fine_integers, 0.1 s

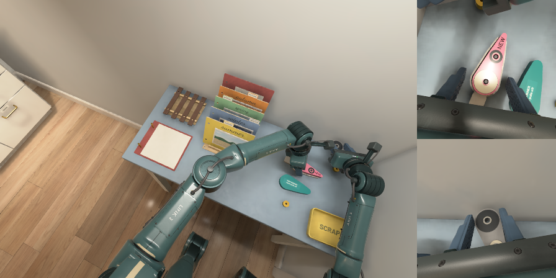R 752 -115 868, 76 30 -57, 37 -93 1, 44. L 632 -35 825, 8 -42 -90, -98 -21 1, 70. Base. Camera 234 143 1567, 36 21 -91, 54 -84 2
75178,-11492,86829,-25965,-5111,-13588,4439,63171,-3542,82476,21925,-17656,4794,7037,0,0,0

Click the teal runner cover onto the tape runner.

75182,-11513,86829,-25964,-5111,-13589,3574,63171,-3542,83476,21921,-17656,4789,7037,-5,9,0
